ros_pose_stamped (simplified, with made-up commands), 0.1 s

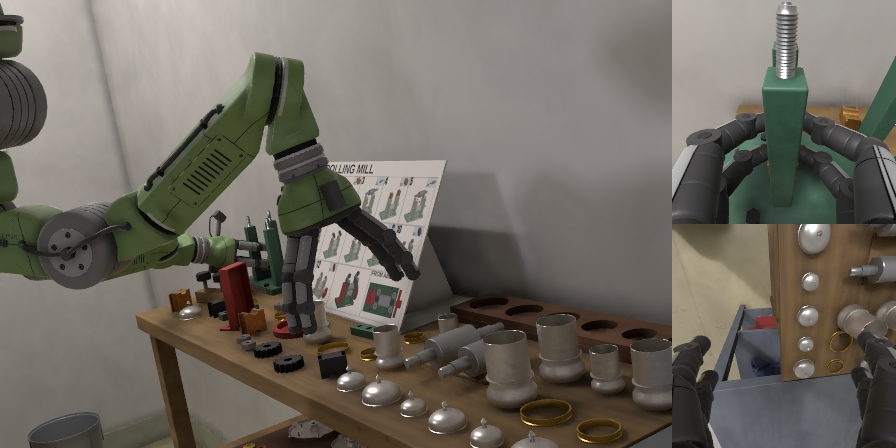R 379 -499 184, 15 -15 -98, 99 1 15, 126, tips 18 -74 147, 18 74 147, -18 74 147, -18 -74 147. L 699 434 68, 95 0 -31, 0 -100 0, 11, tips 18 17 144, 18 -11 142, -18 -19 146, -18 18 146. Base. Camera -99 -1344 430, 48 86 -16, 85 -51 -17
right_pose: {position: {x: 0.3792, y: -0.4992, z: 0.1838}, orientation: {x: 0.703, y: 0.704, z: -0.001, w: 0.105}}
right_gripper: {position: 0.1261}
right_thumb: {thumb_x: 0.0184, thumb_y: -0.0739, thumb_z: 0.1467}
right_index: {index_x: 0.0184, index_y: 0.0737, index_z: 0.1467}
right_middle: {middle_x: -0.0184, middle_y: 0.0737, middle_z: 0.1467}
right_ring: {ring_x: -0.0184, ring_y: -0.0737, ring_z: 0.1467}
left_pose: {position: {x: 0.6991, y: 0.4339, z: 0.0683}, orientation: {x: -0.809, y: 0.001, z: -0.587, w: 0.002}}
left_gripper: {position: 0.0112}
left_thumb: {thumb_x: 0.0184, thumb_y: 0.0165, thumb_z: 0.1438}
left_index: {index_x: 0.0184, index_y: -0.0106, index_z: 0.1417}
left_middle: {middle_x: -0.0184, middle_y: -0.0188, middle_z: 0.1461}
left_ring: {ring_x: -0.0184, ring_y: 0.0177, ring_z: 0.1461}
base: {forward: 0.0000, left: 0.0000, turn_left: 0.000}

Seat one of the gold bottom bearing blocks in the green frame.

right_pose: {position: {x: 0.3804, y: -0.4990, z: 0.1834}, orientation: {x: 0.703, y: 0.704, z: -0.001, w: 0.105}}
right_index: {index_x: 0.0184, index_y: 0.0736, index_z: 0.1467}
right_middle: {middle_x: -0.0184, middle_y: 0.0736, middle_z: 0.1467}
right_ring: {ring_x: -0.0184, ring_y: -0.0736, ring_z: 0.1467}
left_pose: {position: {x: 0.7004, y: 0.4338, z: 0.0654}, orientation: {x: -0.814, y: 0.002, z: -0.581, w: 0.002}}
left_gripper: {position: 0.0000}
left_thumb: {thumb_x: 0.0184, thumb_y: -0.0121, thumb_z: 0.1268}
left_index: {index_x: 0.0184, index_y: 0.0225, index_z: 0.1189}
left_middle: {middle_x: -0.0184, middle_y: 0.0277, middle_z: 0.1142}
left_ring: {ring_x: -0.0184, ring_y: -0.0280, ring_z: 0.1142}
base: {forward: 0.0000, left: -0.0001, turn_left: 0.000}
